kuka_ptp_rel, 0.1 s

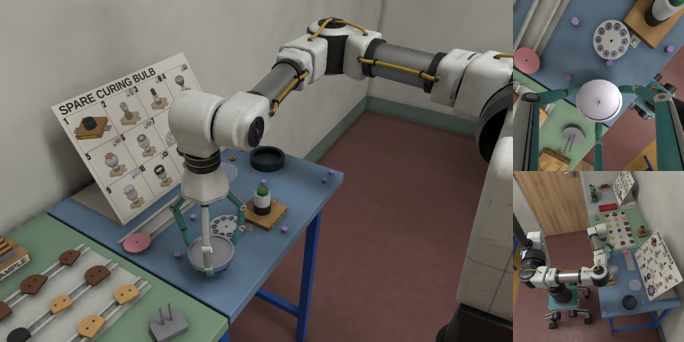R joints 96 13 -94 111 90 -86 -89, 485 106 61, 0 0 -100, -99 -12 0, 87, tips 0 -49 199, 44 25 200, -44 25 200. Torso joints 284. Base. Camera 100 528 644, 45 -69 -57, -83 -55 0

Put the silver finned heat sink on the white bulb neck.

PTP_REL {A1 0.75, A2 2.58, A3 1.08, A4 1.74, A5 1.13, A6 -0.92, A7 -6.12}
GRIP(72.8)
